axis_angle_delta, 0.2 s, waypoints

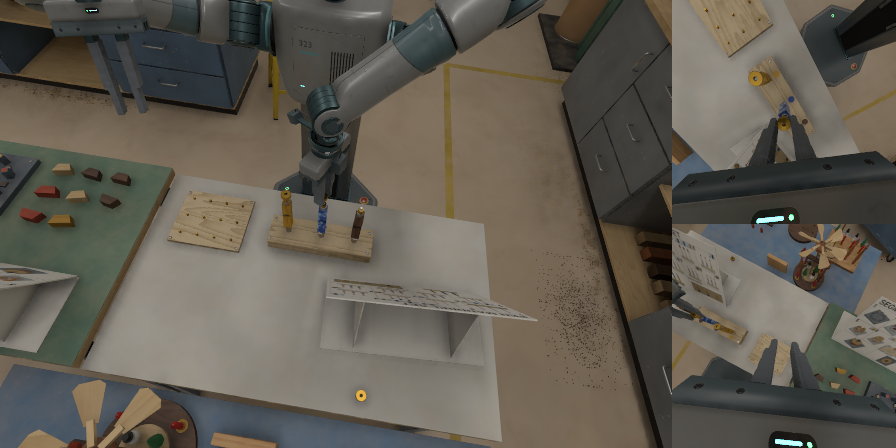R 533 -303 1289, 37 13 -92, 34 -94 0, 25. L 494 53 1054, 0 0 -100, -92 40 0, 24. Base. Camera 998 110 1756, -52 -2 -85, -15 99 7

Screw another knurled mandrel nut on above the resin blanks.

right position: 0.0 0.0 -0.1; rotation: -0.99 -0.12 -0.05 0.1
left position: 0.2 0.2 -0.6; gripper: 0.0
base: 0.0 0.0 0.0
